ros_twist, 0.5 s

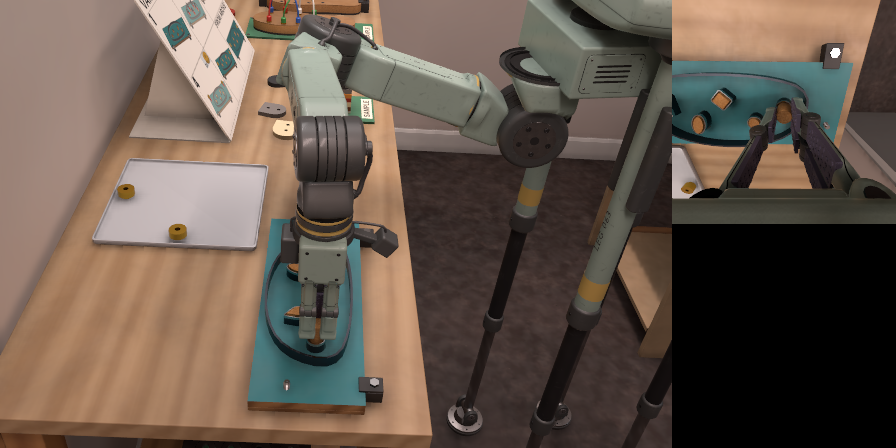R 621 327 68, 0 0 -100, 17 99 0, 18. Base. Camera 740 935 687, -17 -78 -60, -98 17 6

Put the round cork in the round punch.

twist: {linear: {x: 0.000, y: 0.000, z: -0.022}, angular: {x: 0.00, y: 0.01, z: 0.00}}
gripper: {position: 0.008}
cmd_vel: {linear: {x: 0.000, y: 0.000}, angular: {z: 0.000}}
